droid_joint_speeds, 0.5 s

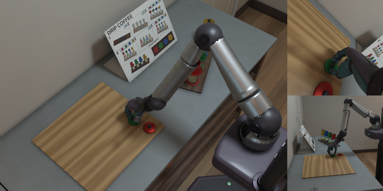R joints 8 58 29 106 -132 31 125, 562 132 895, 0 0 -100, 100 6 0, 24, tips 15 27 124, 24 66 126, 6 66 125, -10 40 66, -21 39 60. Torso joints 805. Base. Camera -11 747 2180, 39 -46 -80, -76 -65 0

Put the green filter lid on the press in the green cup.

[0.00, 0.00, 0.00, 0.00, -0.01, 0.00, 0.00, 0.86, 0.000, 0.011, 0.000, 0.000, -0.014, 0.000, 0.000, -0.008, 0.000, 0.000, 0.000, 0.000, 0.000, 0.000, 0.000, 0.000, 0.000, 0.000, 0.000]
